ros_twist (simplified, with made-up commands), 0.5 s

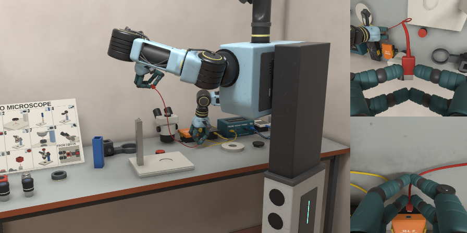R 504 -169 44, 21 -8 -97, 34 94 0, 0, tips 19 -3 132, 19 8 132, -19 9 131, -19 -7 131. L 540 86 332, 11 -41 -91, 32 88 -36, 11, tips 19 13 108, 19 -14 108, -19 -5 108, -19 6 108. Base. Camera -689 1060 607, 72 -65 -25, -67 -74 -1

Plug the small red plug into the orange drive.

right_twist: {linear: {x: 0.003, y: 0.000, z: -0.001}, angular: {x: -0.02, y: 0.00, z: -0.01}}
right_gripper: {position: 0.000}
right_thumb: {thumb_x: 0.000, thumb_y: 0.000, thumb_z: 0.000}
right_index: {index_x: 0.000, index_y: 0.000, index_z: 0.000}
right_middle: {middle_x: 0.000, middle_y: 0.000, middle_z: 0.000}
right_ring: {ring_x: 0.000, ring_y: 0.000, ring_z: 0.000}
left_twist: {linear: {x: 0.000, y: 0.000, z: 0.000}, angular: {x: 0.00, y: 0.00, z: 0.00}}
left_gripper: {position: 0.000}
left_thumb: {thumb_x: 0.000, thumb_y: 0.000, thumb_z: 0.000}
left_index: {index_x: 0.000, index_y: 0.000, index_z: 0.000}
left_middle: {middle_x: 0.000, middle_y: 0.000, middle_z: 0.000}
left_ring: {ring_x: 0.000, ring_y: 0.000, ring_z: 0.000}
cmd_vel: {linear: {x: 0.000, y: 0.000}, angular: {z: 0.000}}
